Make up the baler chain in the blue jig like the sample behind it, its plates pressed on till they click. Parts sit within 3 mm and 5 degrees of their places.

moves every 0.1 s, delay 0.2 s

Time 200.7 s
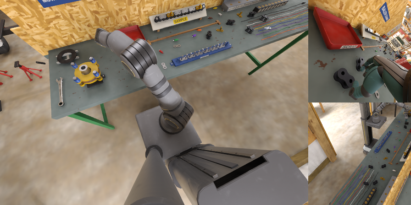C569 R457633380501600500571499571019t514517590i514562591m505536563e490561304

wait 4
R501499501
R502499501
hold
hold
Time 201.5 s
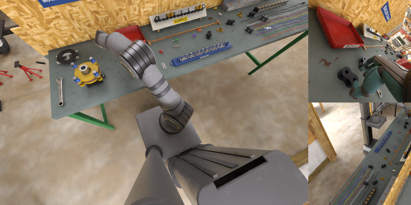C569 R456634380500600500571500571019t514517590i514562591m506536563e489562304

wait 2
R498504503
R495510505
R494515505499500500500
R496518504
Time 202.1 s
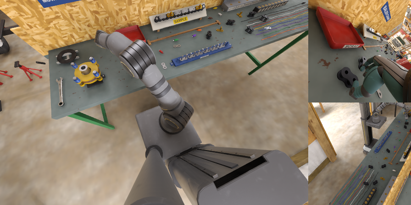C569 R456635380500600500571500571019t514517590i514562591m506536563e489562304

R498515502
R500512501
hold
hold
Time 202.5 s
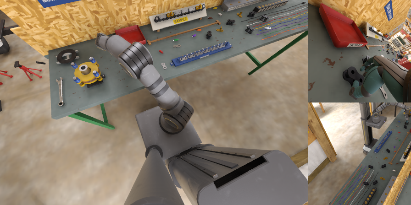C569 R455640382500600500571500571019t514517590i514562591m506536563e487565306

hold
hold
Rt500503500i500497500
Rt501505500i501495500
hold
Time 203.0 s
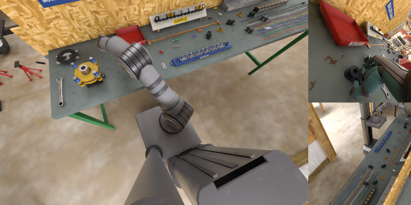C569 R455641382500600500571500571019t514517590i514562591m506536563e486566306

Ri501495500
Rt500502500i500495500
Rt499497500i500495500
Rt500498500i500499500
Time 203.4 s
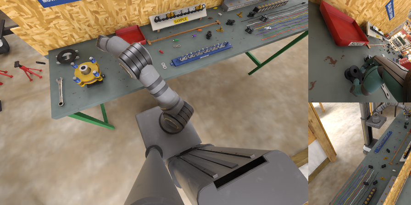C569 R455641382500600500571500571012t514522590i515556591m506536563e486566306

Rt500502499i500498499m500500499
Rt501506498i501496497m500500497
Rt500507498i501494497
R501498501m500500497
